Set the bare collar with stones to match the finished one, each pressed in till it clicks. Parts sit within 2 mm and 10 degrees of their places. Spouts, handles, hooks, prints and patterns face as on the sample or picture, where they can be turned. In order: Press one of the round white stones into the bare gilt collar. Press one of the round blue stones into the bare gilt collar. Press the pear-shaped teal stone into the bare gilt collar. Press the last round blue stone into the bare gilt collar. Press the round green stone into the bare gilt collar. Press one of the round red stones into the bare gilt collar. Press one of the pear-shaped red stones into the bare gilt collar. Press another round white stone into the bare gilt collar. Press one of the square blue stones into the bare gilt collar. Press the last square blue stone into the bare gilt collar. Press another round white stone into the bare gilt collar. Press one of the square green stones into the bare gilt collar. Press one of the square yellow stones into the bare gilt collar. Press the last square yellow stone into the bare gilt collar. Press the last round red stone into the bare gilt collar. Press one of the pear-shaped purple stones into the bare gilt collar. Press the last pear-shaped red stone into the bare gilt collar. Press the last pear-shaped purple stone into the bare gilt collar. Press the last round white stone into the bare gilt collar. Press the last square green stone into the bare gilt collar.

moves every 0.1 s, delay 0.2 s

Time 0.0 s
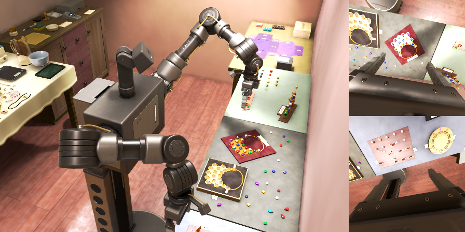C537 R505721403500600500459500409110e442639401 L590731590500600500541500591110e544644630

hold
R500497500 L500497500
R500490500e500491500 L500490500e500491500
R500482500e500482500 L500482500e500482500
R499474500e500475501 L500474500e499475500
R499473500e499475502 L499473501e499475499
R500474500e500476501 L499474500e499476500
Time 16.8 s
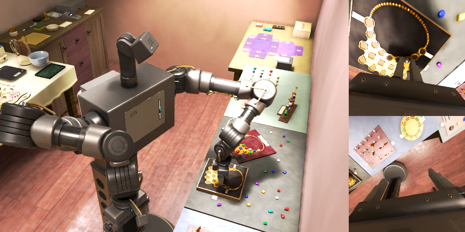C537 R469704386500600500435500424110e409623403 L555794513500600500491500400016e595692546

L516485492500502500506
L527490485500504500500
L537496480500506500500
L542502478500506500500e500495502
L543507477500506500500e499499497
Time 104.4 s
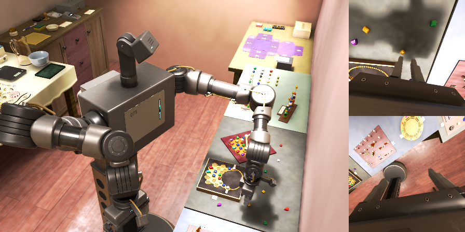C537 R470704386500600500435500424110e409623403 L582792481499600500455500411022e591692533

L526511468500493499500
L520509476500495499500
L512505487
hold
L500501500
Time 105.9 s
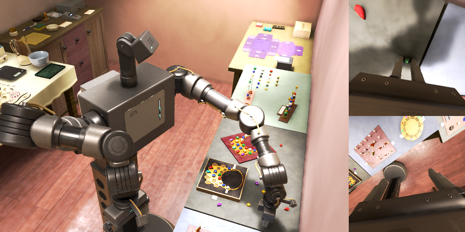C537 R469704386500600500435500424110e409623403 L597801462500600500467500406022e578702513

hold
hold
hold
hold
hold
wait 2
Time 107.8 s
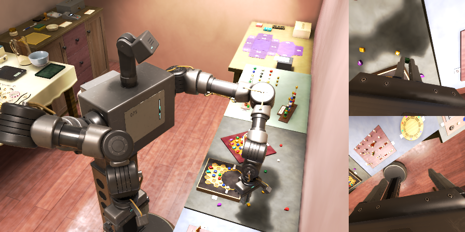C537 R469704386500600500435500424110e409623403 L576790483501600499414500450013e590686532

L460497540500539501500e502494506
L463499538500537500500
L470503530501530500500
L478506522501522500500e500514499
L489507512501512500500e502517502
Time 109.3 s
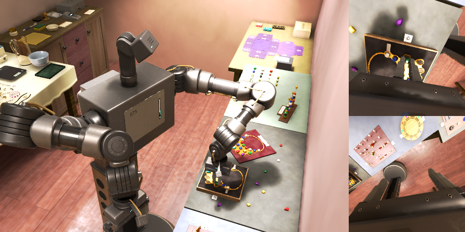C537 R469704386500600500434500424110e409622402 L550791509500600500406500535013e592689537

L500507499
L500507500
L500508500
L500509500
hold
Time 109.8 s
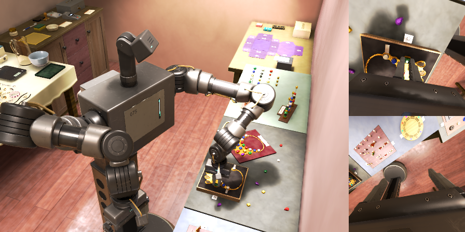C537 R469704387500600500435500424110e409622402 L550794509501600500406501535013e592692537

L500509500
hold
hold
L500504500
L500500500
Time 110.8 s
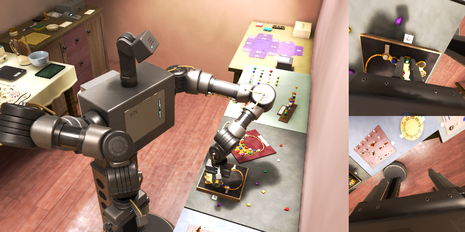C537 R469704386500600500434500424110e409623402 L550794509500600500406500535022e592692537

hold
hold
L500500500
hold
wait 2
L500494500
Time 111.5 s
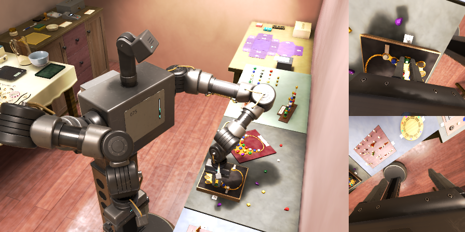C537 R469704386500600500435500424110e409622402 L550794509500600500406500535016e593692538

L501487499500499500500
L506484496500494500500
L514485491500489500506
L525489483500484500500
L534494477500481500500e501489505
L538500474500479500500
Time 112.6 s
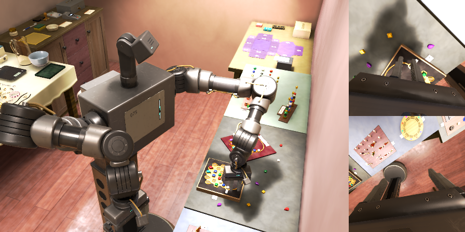C537 R470704386500600500435500424110e409623403 L570788495500600500400500494022e594685540

L523519485500482499500
L514519491500486499500
L506512496499492499500
hold
hold
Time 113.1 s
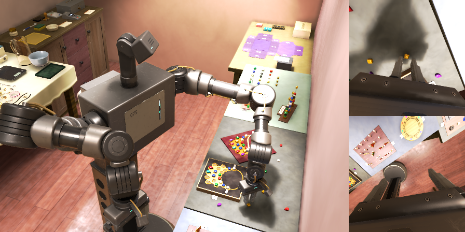C537 R470704386500600500435500424110e409623403 L584797486499600501407500463022e592693536

L500500500500500500500
L500500500
hold
L499502500
L499507500
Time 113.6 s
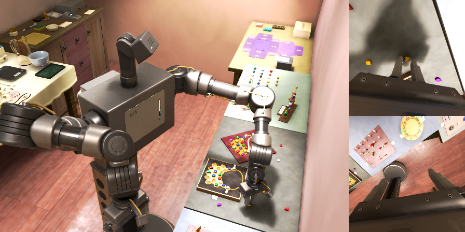C537 R469704386500600500435500424110e409623403 L584798486500600500408500460022e592694536

L498509500
L499507500
hold
hold
L500500501500500500479
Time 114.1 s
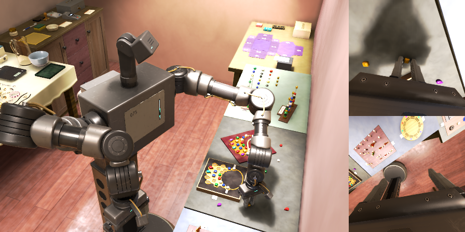C537 R469704386500600500435500424110e409623403 L584801486500600500408500460022e592696535

hold
hold
hold
hold
hold
L500492500
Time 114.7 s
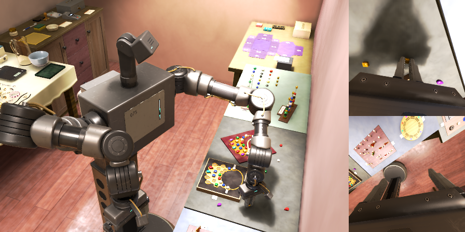C537 R469704386500600500435500424110e409623403 L584801486500600500408500460013e592696535

L499484501500501500500
L495478504500505500500e503481503
L488477509500510500500
L478478518500516500500
L469480527500520500500
L463485533501521500500
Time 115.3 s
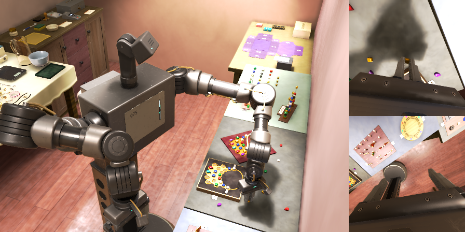C537 R470704386500600500435500424110e409623403 L582794487500600500406500466013e593690537

L461489534501521500500
L461493534500521501500
L461496534500521501500e501498504
L461500533500521501500e499501497
L464503531501521500500
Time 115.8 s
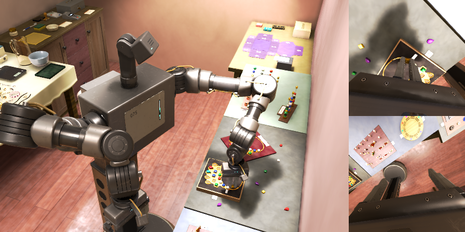C537 R469704386500600500435500424110e409623403 L565787502501600499400501501013e595685544

L472507524501518500500
L480509516500514500500
L489510509500508501500
L496508504
L500504501
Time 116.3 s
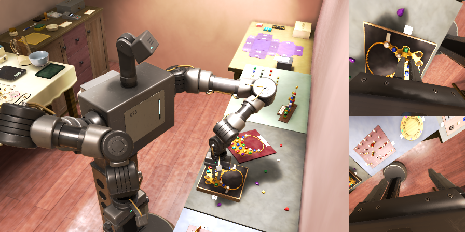C537 R469704386500600500434500424110e409623403 L549788515501600500405501532013e594688541

L500502500
hold
hold
hold
L501503500
L501507500
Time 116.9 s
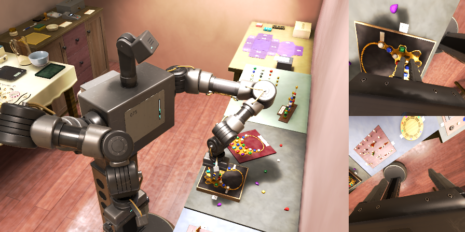C537 R469704386500600500435500424110e409623403 L548791516500600500406500535013e594690541

L501509500
L500508500500501500500
L500507500
L500507500
L500508500
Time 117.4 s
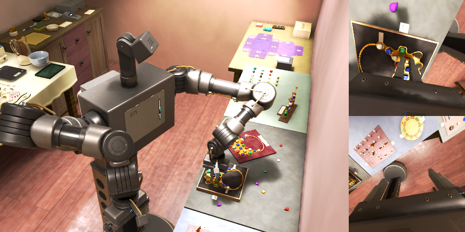C537 R469704386500600500435500424110e409623403 L548794516500600500406500535013e594693542

L500510500
hold
hold
L500504500
L500500500
hold
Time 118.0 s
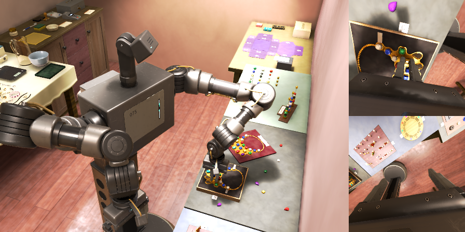C537 R469704387500600500435500424110e409623403 L548794516500600500407500536013e594694542

L500499500500500500510
L500499500500500500503
hold
L500500500
hold
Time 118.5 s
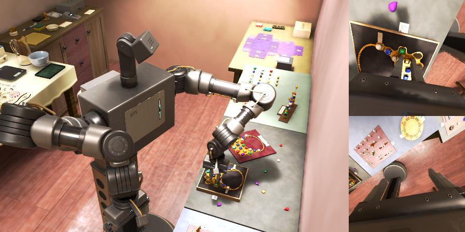C537 R469704386500600500434500424110e409623403 L548794516500600500407500536023e594694541

hold
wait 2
L499494500
L501488500500499500500
L509484498500494500500
L519486496500488500506
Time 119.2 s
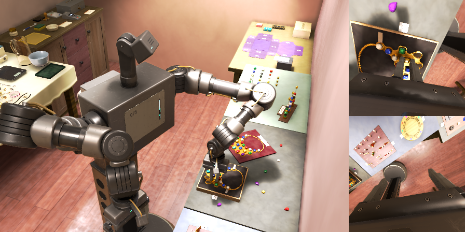C537 R469704386500600500435500424110e409623403 L548793516500600500407500536016e594693542

L533492493500482500500e506484521
L543497492500480500500
L550501490500479500500
L551504490500479500500
L551506489500479500500
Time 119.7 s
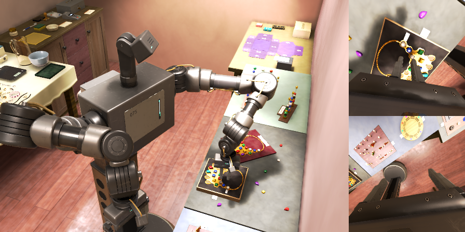C537 R469704386500600500434500424110e409623403 L562788513500600500401500512022e596686549

L549507490500479500500
L550508490500479499500
L550510490500479499500
L547512490500479499500
L543512491500479500500
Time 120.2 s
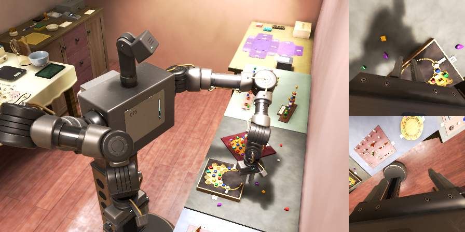C537 R469704386500600500435500424110e409623403 L587791508500600500403500475022e597687557

L534513493500481500500
L525512495499484499500e499507492
L512509497499490499500e499504495
L504503499500496499500e499502499
Le500502499
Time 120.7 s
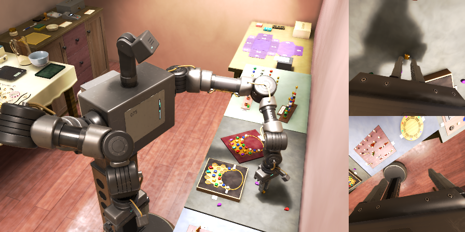C537 R470704386500600500435500424110e409623403 L605798505500600500416499446022e597692555

hold
hold
hold
L499504499
L498509498
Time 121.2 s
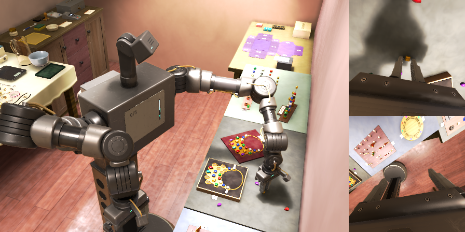C537 R469704386500600500435500424110e409623403 L605798505500600500417500445022e597693554

L499508498
L500505499
hold
hold
hold
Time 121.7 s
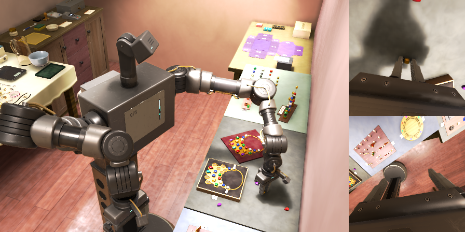C537 R470704386500600500435500424110e409623403 L605801504500600500417500445022e597695553

L499499501500500500478
hold
L500500500
hold
hold
hold
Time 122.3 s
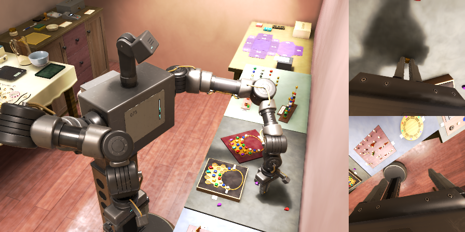C537 R469704386500600500435500424110e409623403 L605801504500600500417500445013e597695553

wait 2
L500492500
L499485501500501500500
L493481505500506500500
L484483511500512500500
L472484518500517500500
L464486524500520500500
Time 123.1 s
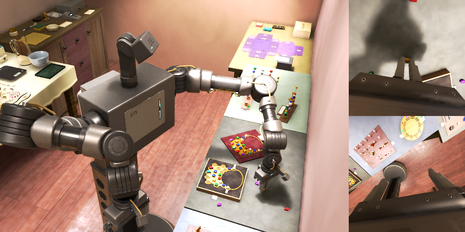C537 R470704386500600500435500424110e409623403 L603795505500600500414500449013e597691555

L459489527500521501500
L458490528500521501500e501491519
L457492528500521501500e500492514
L457493527500521500500e500497511
Re500500499 L457495528501521500500e501508514
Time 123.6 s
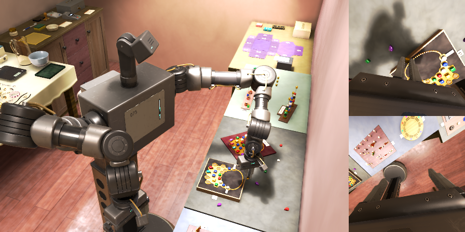C537 R470704386500600500435500424110e409623403 L584789517500600499402500481013e598686565

L457496528500521500500
L459499528500521501500
L462500525500521501500
L469504520501519501500
L477507515501516500500
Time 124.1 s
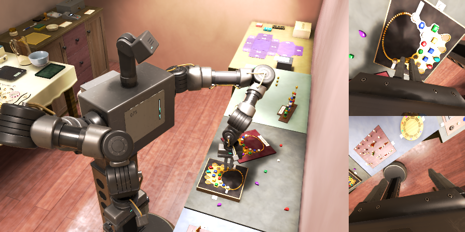C537 R469704386500600500434500424110e409623403 L563787531500600499402500517013e598688571

L487508508501510500500
L495507503
hold
hold
L500500500
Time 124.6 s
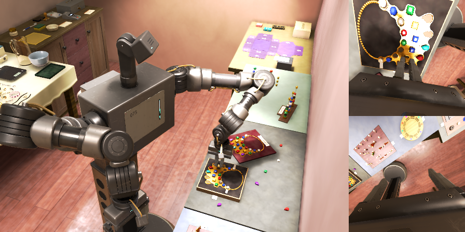C537 R469704386500600500435500424110e409623403 L555790535500600500407500536013e598693568

L500500500
hold
L500502500
L501506500
L501508501
L501508501
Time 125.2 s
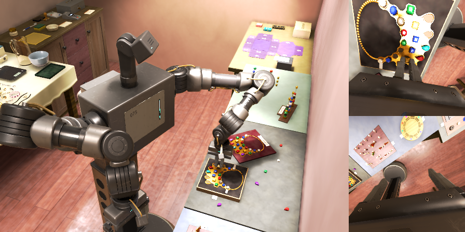C537 R469704386500600500435500424110e409623403 L555791535500600500406500535013e598693568

L500507500
L500507500
L500508500
L500509500
L500510500
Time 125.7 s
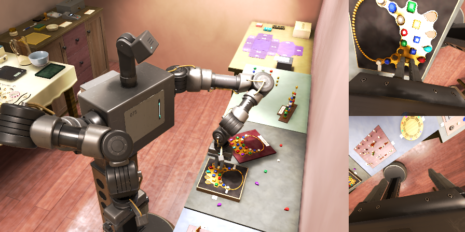C537 R469704386500600500435500424110e409623403 L555794536500600500406500535013e598696569

hold
hold
hold
L500504500
L500500500
hold
